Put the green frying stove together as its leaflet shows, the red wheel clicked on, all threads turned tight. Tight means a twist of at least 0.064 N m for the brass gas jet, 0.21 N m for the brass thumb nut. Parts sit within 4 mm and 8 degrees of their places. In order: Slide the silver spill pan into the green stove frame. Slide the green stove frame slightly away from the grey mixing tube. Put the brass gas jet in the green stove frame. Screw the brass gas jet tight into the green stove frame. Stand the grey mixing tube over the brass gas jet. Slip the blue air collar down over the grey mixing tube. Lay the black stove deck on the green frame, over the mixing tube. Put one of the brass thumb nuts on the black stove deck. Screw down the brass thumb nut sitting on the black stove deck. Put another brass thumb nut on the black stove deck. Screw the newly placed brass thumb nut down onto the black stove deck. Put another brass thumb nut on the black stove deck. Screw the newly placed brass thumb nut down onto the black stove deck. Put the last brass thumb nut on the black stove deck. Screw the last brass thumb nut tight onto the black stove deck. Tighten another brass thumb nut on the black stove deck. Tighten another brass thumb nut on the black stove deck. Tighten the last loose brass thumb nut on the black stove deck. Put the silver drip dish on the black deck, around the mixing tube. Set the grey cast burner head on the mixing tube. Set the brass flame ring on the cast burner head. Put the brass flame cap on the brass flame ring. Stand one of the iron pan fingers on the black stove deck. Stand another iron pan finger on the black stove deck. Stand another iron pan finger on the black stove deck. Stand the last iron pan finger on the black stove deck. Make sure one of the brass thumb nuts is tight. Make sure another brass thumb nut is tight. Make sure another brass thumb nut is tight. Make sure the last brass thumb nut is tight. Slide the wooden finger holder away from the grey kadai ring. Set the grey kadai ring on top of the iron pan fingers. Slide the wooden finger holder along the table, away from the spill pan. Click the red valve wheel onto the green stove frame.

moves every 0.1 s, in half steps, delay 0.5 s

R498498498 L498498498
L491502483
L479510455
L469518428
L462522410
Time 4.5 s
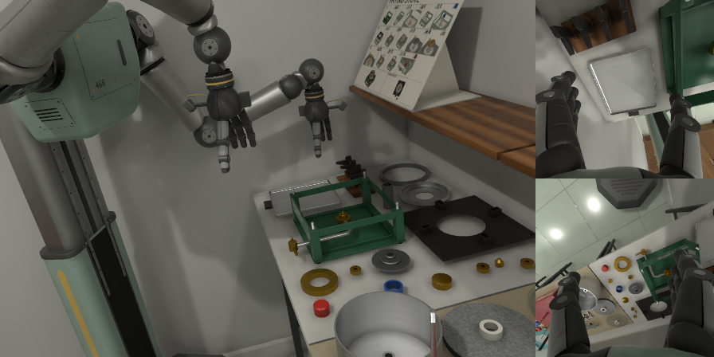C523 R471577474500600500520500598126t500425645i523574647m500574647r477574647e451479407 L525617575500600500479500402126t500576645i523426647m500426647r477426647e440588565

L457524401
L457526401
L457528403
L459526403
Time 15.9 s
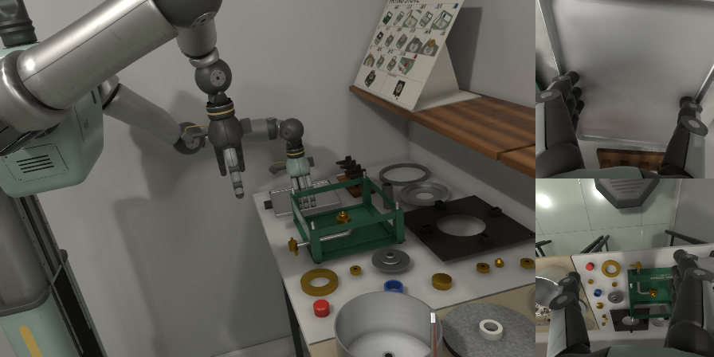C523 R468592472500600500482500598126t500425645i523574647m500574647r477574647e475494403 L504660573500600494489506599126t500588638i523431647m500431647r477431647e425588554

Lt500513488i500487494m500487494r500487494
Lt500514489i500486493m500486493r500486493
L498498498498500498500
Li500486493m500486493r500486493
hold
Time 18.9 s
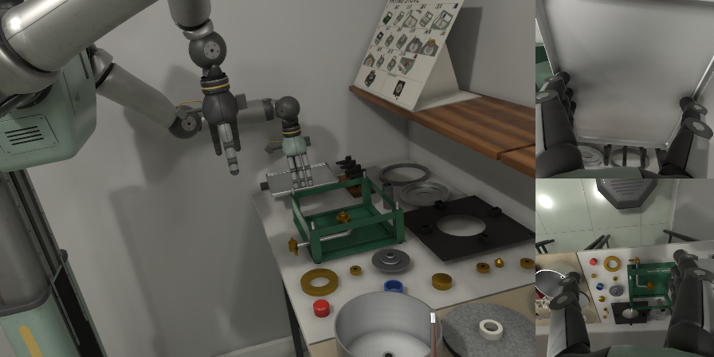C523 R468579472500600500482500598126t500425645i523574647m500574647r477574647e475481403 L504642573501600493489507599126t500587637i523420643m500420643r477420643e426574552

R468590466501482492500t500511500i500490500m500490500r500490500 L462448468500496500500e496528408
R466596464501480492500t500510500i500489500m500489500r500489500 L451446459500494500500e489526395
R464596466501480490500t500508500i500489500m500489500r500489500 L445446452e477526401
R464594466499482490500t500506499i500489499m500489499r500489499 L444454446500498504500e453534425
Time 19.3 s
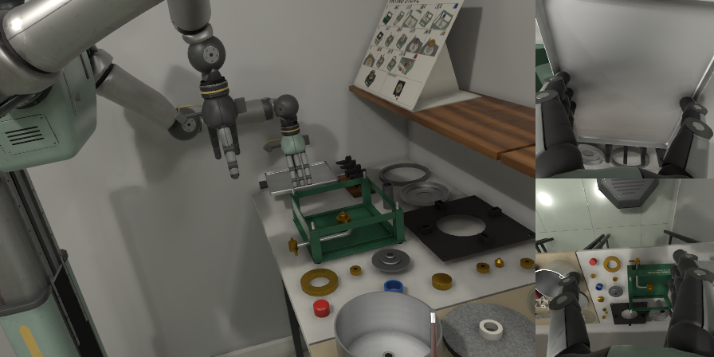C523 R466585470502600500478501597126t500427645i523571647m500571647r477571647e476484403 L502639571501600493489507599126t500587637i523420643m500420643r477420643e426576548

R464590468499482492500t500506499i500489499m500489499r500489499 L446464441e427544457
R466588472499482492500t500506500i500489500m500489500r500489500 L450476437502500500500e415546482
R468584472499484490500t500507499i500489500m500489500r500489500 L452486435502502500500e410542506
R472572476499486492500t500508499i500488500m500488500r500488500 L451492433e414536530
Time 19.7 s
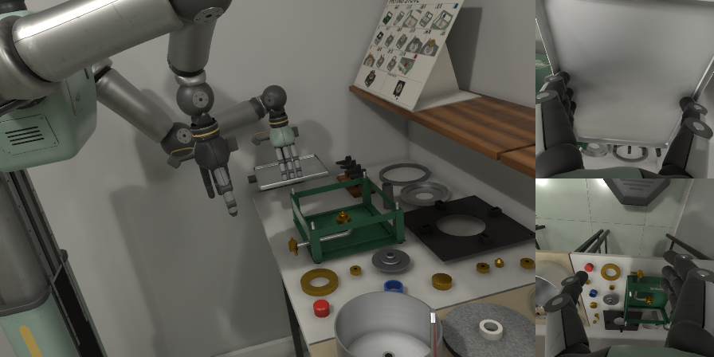C523 R459606464508600501464502593102t500439646i523558647m500558647r477558647e479497405 L493628563503600493485507599126t500587637i523420643m500420643r477420643e422583525

R477558480500488494500t500510500i500488500m500488500r500488500e495570486 L449500429500504500500e418528532
R485536487500492496500t500510500i500495500m500495500r500495500e495556478 L449506427e431520515
Rt500510500i500495500m500495500r500495500e497526486 L451506425500502500500e442512496
Rt500510500 L453512427500504500500e447508488
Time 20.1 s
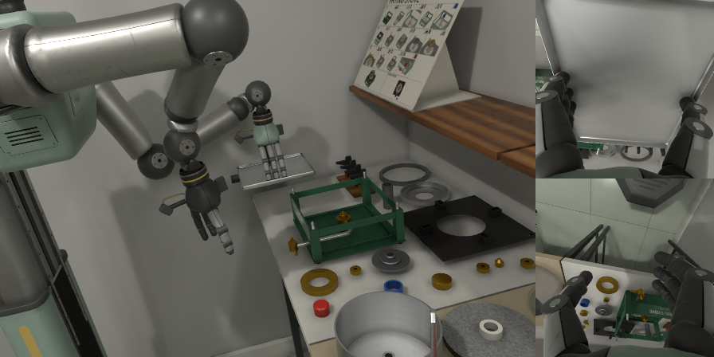C523 R452625457515599502452505588083t500445645i523545647m500545647r477545647e480513408 L483623550501600494485506599126t500587637i523420643m500420643r477420643e404592519

R498498500t500510500 L455518429e449506485
Rt500504500i500497500m500497500r500497500 L457526433498502500500e451506487
Rt500501500i500500501m500500501r500500501 L459532433500504500500
Rt500502500i500500501m500500501r500500501 L463538432
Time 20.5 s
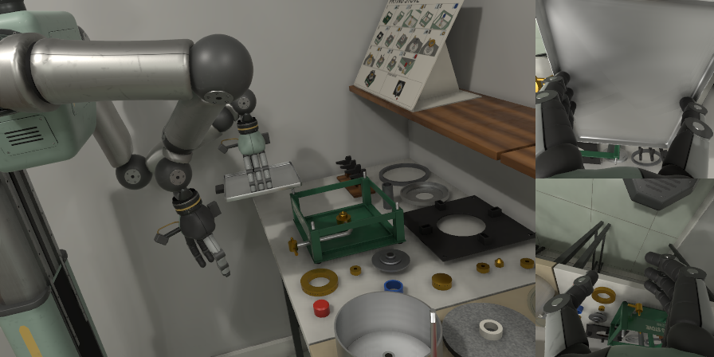C523 R450634454517598503447507585064t500455645i523536646m500536646r477536646e480523406 L472624534502600495487505599126t500587637i523420643m500420643r477420643e387597522

Rt500504500i500499500m500499500r500499500 L468540436
Rt500501500i500500499m500500499r500500499 L470548438
Rt500502500 L474554442498498500500
Ri500501500m500501500r500501500 L481560453498494500500
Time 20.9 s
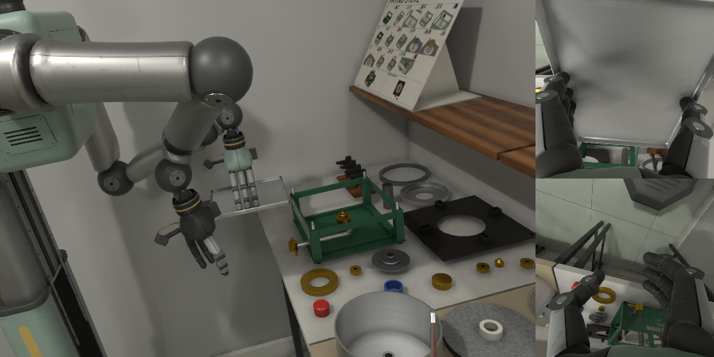C523 R450634454517598503447507585054t500462645i523533647m500533647r477533647e480523406 L463630519501600495490505599126t500587637i523420643m500420643r477420643e375599520

L490560467500490500500
L495552478500490500500
L497540490500494500500
L498524496500496500500
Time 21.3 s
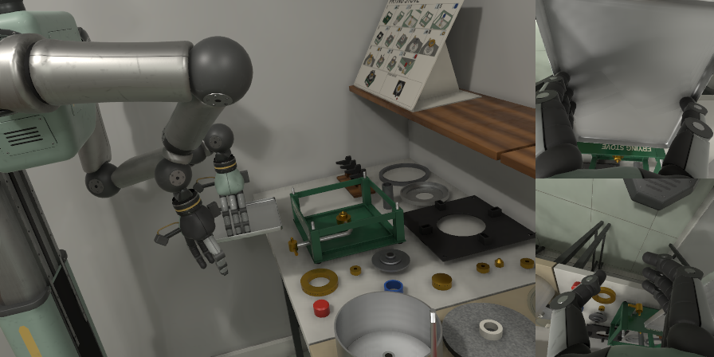C523 R450634454517598503447507585052t500464645i523533646m500533646r477533646e480523406 L456642505501600495490505599126t500587637i523420643m500420643r477420643e368599521

hold
hold
hold
hold
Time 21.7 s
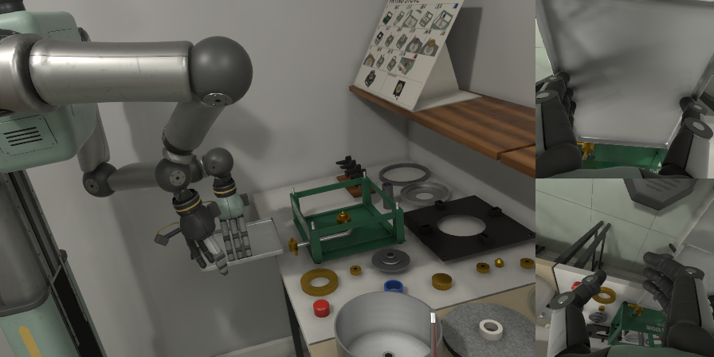C523 R450634454517598503447507585052t500464645i523534647m500534647r477534647e480523406 L455654500501600496483504599126t500587637i523420643m500420643r477420643e366599523

hold
R496498500 L500498502
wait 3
R498498498
R498498496 L498498496 B500502499
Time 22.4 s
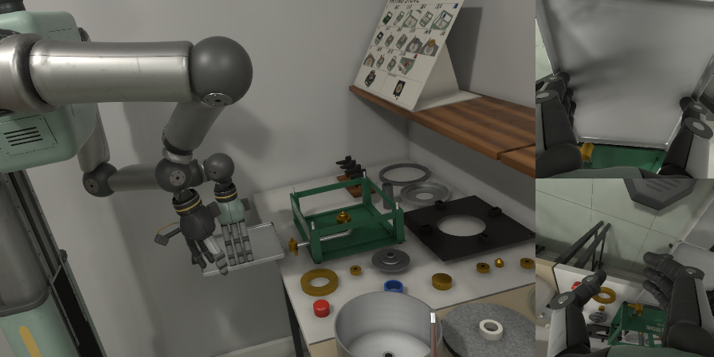C523 R450634454517598503447507585052t500464645i523534647m500534647r477534647e480523406 L455655500501600496483504598126t500587637i523420643m500420643r477420643e366599523

R500498494 L498498494 B500504498
R502500494 L498496494 B500505497
R502498494500498500500 L500496494500498500500 B500506496
R501498490 L499496490 B500508496
R503498488500498500500 L499498488498498500500 B500510495
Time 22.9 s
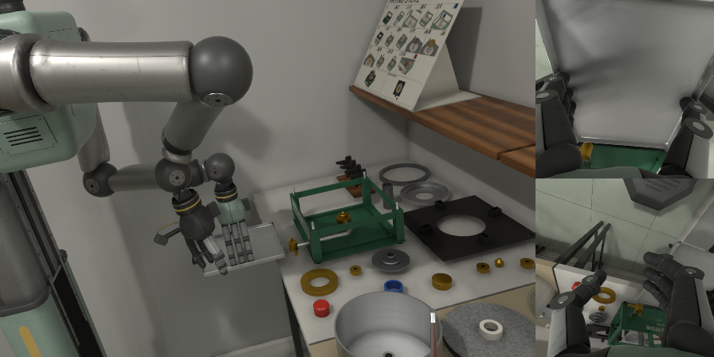C523 R449634454517598503447507585052t500464645i523534647m500534647r477534647e480523406 L455655500501600496483504598126t500587637i523420643m500420643r477420643e367599523

R503498488500498500500 L499498488498498500500 B499511494
R503498486500498500500 L499496486500498500500 B499512493
R503498484500496500500 L499496484500496500500 B500513493
R503500482 L501498484 B500514492
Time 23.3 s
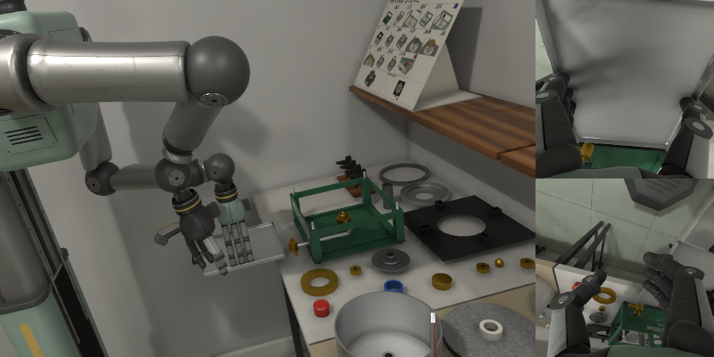C523 R449634454517598503448506585052t500464645i523534647m500534647r477534647e478523405 L455655500501600496483504598126t500587637i523420643m500420643r477420643e367599526

R505500482500496500500 L503498482500498500500 B500514492
R505498480 L501496480500496500500 B500515492
R505498478500496500500 L499496480 B500516492
R507500480e492490474 L501498480500498500500 B499516491
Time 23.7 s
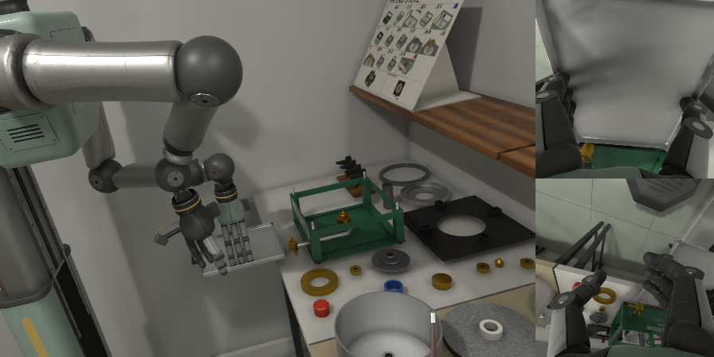C523 R449634454517598503448506585052t500464645i523534647m500534647r477534647e475522403 L455655500501600495482505598126t500587637i523420643m500420643r477420643e369599530

R507498482500498498500 L501498482500496500500 B499516491
R505498480500496498500 L499496480500496500500 B500516491
R505498480500496500500 L499496480 B500517491
R507498480500496500500 L501496480500498500500 B500516491
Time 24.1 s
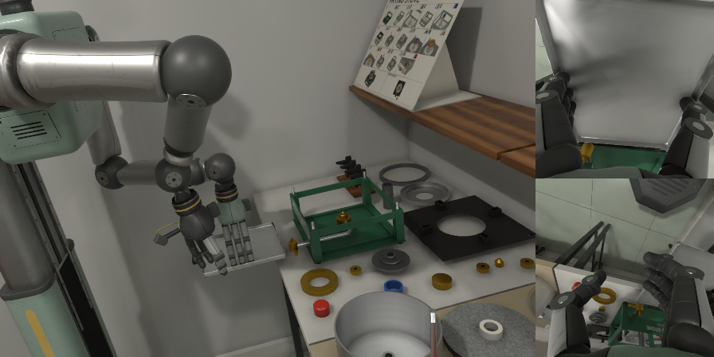C523 R449634454517599503448506585052t500464645i523534647m500534647r477534647e472521400 L456655499501600495482505598126t500587637i523420643m500420643r477420643e371599535

R505500480500496500500 L501498482500496498500 B500515491
R503500482 L501498482500496498500 B500514492
R505498482500498500500 L501498482500496500500 B499514493
R505498484500496500500 L499496484 B499513493
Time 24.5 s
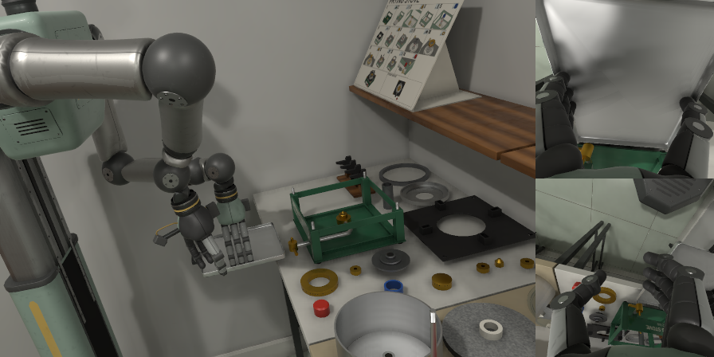C523 R449634454517598503448507585052t500464645i523534647m500534647r477534647e466519398 L455655500501600496483504598126t500587637i523420643m500420643r477420643e374599543

R503498486 L499496486498498500500 B500512493
R503498488500498500500 L499496488 B500511494
R503498490 L501496488500498500500 B500510495
R501498490 L499496490 B500508496
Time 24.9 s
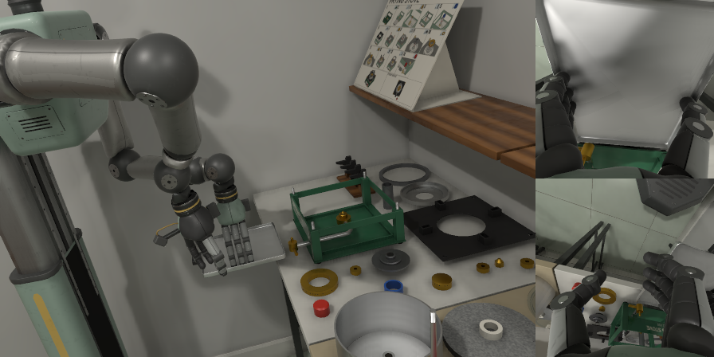C523 R449634454517598503448506585052t500464645i523534647m500534647r477534647e460518395 L456655499501600496483504598126t500587637i523420643m500420643r477420643e377599548

R499498492500498500500 L500496494500498500500 B500506496
R500500494 L498498496 B500505497
L498498496 B500504498
R498498498 L498498498
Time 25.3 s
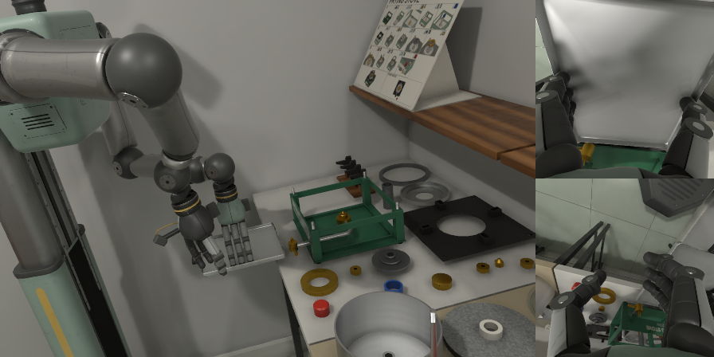C523 R449634454517598503448506585052t500464645i523534647m500534647r477534647e456517394 L455655500501600495483505598126t500587637i523420643m500420643r477420643e379598551

hold
hold
L500508502502500500500
L502518506504498502500
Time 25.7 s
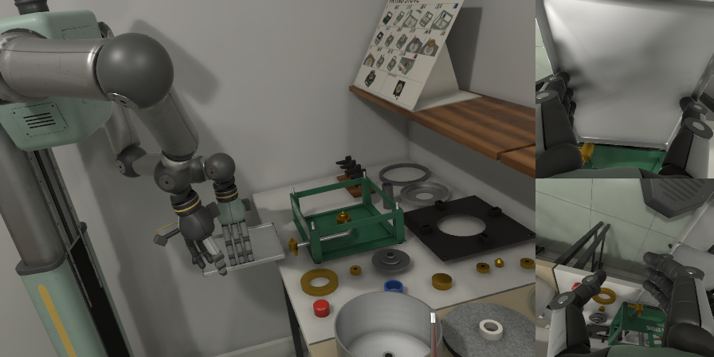C523 R449634454517598503448506585052t500464645i523534647m500534647r477534647e454517394 L456655500501600496483505598126t500587637i523420643m500420643r477420643e380598553

L515514507
L526504506
L530500506
L530498506
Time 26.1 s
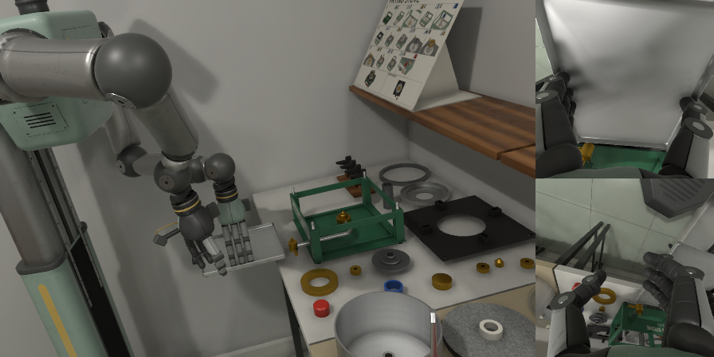C523 R449634454517598503448506585052t500464645i523534647m500534647r477534647e453517394 L456656500501600496483504598126t500587637i523420643m500420643r477420643e381598553

L533494508
L531492508
L528488506
L528486506
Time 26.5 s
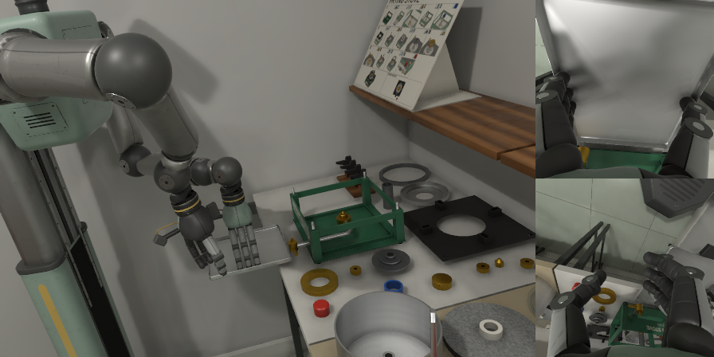C523 R449634454517598503448506585052t500464645i523534647m500534647r477534647e453517394 L461659501500600497482503598126t500587637i523420643m500420643r477420643e384598551

L531490508
L531494508
L528500506
R498500506 L524504504
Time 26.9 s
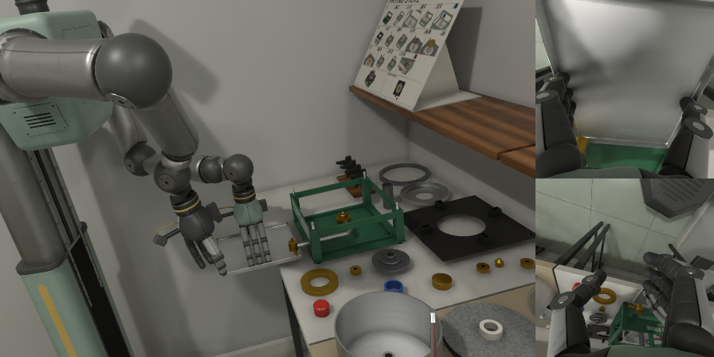C523 R449634454517598503448506585052t500464645i523534647m500534647r477534647e453517394 L468658502500600497482503598126t500587637i523420643m500420643r477420643e389597549

R496504530e511524517 L512502505
R492512559e517556537 L504498504500500498500
R492518583e529564568
R491522599
